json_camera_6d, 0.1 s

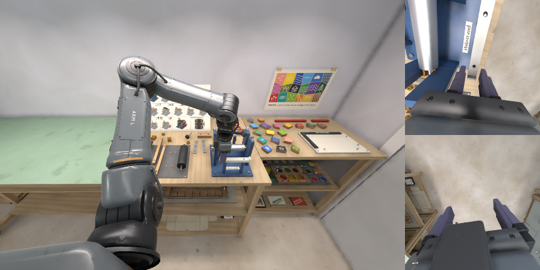R 298 504 -104, 0 80 59, 12 59 -80, 94. L 94 110 667, 0 80 59, 1 59 -80, 32. Base. Head 83 36. Camera 603, 0 -80 -59
{"right": {"position": [0.298, 0.504, -0.104], "rotation": [0.993, -0.072, 0.097, 0.121, 0.590, -0.798], "gripper": 0.094}, "left": {"position": [0.094, 0.110, 0.667], "rotation": [1.000, -0.006, 0.004, 0.007, 0.594, -0.804], "gripper": 0.032}, "base": [0.000, 0.000, 0.000], "head": [1.449, 0.636]}

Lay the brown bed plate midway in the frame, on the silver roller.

{"right": {"position": [0.298, 0.504, -0.104], "rotation": [0.993, -0.072, 0.097, 0.121, 0.590, -0.798], "gripper": 0.094}, "left": {"position": [0.094, 0.106, 0.664], "rotation": [1.000, -0.007, 0.004, 0.007, 0.595, -0.804], "gripper": 0.032}, "base": [0.000, 0.000, 0.000], "head": [1.448, 0.637]}
